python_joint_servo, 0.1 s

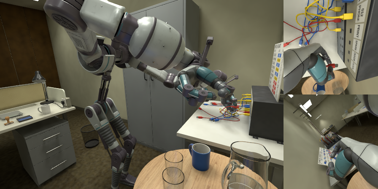R joints 139 53 -139 102 43 -109 -154, 736 -596 1158, 66 -67 -34, -71 -70 0, 7, tips 24 39 133, 26 78 135, 9 54 93. L joints 71 26 -44 76 73 -70 133, 879 32 928, 28 -93 -25, 0 -26 97, 0, tips 25 -44 133, 28 -71 136, 9 -56 79. Torso joints 493. Base. Camera 702 -926 1251, -41 88 -24, 91 40 -7
right.servo_j([2.421, 0.927, -2.424, 1.779, 0.753, -1.903, -2.688])
right.gripper.move(0.007)
right.move_thumb(0.024, 0.039, 0.133)
right.move_index(0.026, 0.078, 0.135)
right.move_middle(0.009, 0.054, 0.093)
left.servo_j([1.236, 0.459, -0.776, 1.323, 1.274, -1.228, 2.325])
left.gripper.move(0.000)
left.move_thumb(0.025, -0.044, 0.133)
left.move_index(0.028, -0.071, 0.136)
left.move_middle(0.009, -0.056, 0.079)
torso.move(0.493)
base.move(0.000, 0.000, 0.000)

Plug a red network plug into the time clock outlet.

right.move_middle(0.009, 0.054, 0.092)
left.servo_j([1.235, 0.420, -0.718, 1.216, 1.373, -1.231, 2.305])
left.move_thumb(0.026, -0.063, 0.123)
left.move_index(0.031, -0.052, 0.124)
left.move_middle(0.009, -0.055, 0.080)
